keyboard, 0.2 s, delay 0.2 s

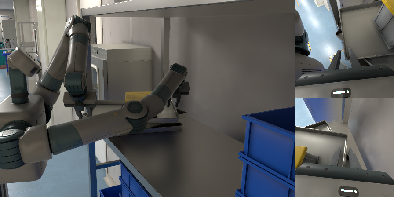R 130 406 1464, -3 75 66, 100 1 3, 32. L -277 406 1244, -2 76 66, 100 0 2, 32. Camera 479, 0 25 97, 100 0 0

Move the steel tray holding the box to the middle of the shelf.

R> s1 x32 L> w1 x32
